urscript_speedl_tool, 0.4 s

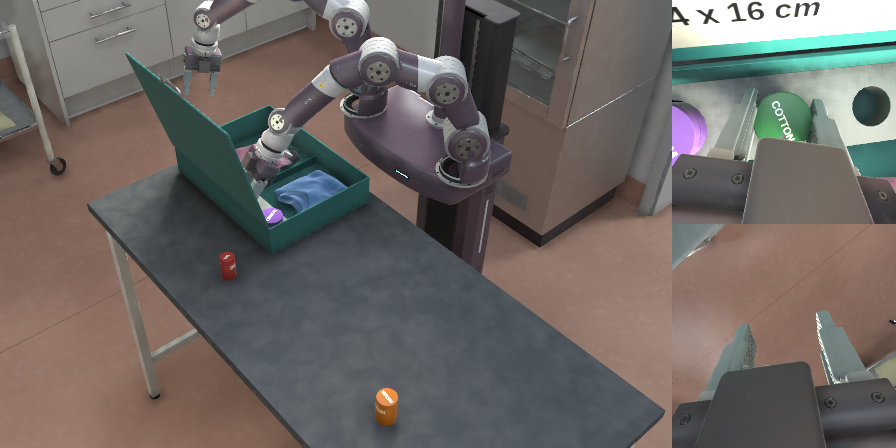R -387 1190 1910, -21 98 -5, -95 -22 -24, 60. L -232 1261 1529, -49 85 -21, -40 0 92, 48. Base. Camera 1317, 0 66 75, 100 0 0

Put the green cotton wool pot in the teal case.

speedl(in_tool([0.000, 0.000, 0.000, 0.00, 0.00, 0.00]), a=5) # right
rq_move(91) # right
speedl(in_tool([-0.005, -0.001, 0.004, 0.00, 0.00, 0.00]), a=5) # left
rq_move(150) # left
set_base([0.000, 0.000, 0.000])
